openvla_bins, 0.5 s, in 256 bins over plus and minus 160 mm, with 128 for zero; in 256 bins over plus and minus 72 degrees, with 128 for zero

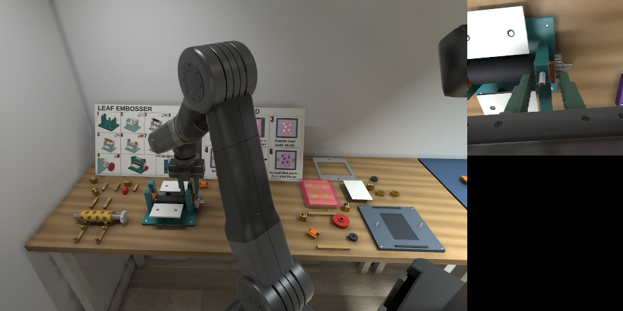R -151 121 889, 0 83 56, 100 2 -3, 37. Base. Camera 693, 0 -83 -56

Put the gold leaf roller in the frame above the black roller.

107 103 82 128 145 140 116 128 128 128
